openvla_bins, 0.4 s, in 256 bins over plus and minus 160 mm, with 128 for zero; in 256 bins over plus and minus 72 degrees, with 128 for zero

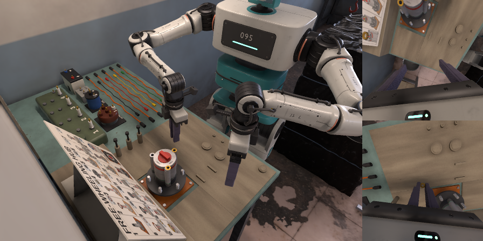R -25 66 963, -1 73 68, 43 62 -66, 16. L 156 138 727, 0 73 68, 28 -65 70, 112. Base. Camera 1602, 1 -73 -68

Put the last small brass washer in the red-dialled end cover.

106 119 59 128 157 154 24 128 128 128 128 128 128 223 128 128 128
